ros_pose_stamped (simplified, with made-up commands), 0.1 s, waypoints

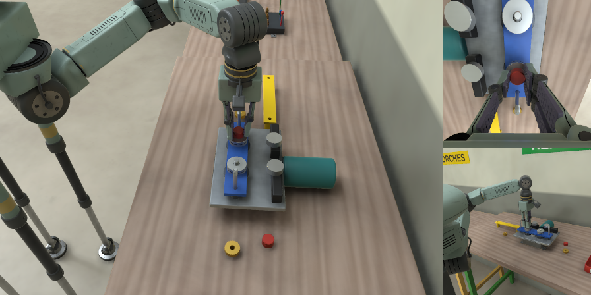R 696 -43 127, 0 0 -100, -100 0 0, 23. Base. Camera 708 -646 670, -6 70 -71, 100 7 -1
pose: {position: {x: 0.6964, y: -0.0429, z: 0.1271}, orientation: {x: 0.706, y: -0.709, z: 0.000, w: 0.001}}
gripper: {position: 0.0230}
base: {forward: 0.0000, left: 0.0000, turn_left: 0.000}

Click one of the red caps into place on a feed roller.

pose: {position: {x: 0.6962, y: -0.0429, z: 0.1178}, orientation: {x: 0.706, y: -0.708, z: 0.001, w: -0.001}}
gripper: {position: 0.0135}
base: {forward: -0.0001, left: -0.0006, turn_left: -0.001}
